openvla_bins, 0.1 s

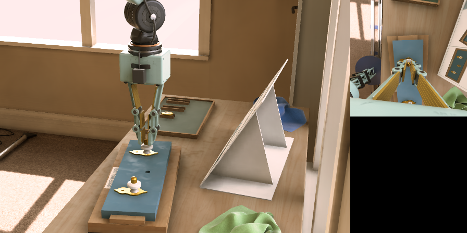R -80 53 1497, -1 94 35, 97 10 -24, 14. Base. Camera 705, 1 -93 -37

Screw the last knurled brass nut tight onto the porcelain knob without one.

128 128 128 128 157 139 0 128 128 128
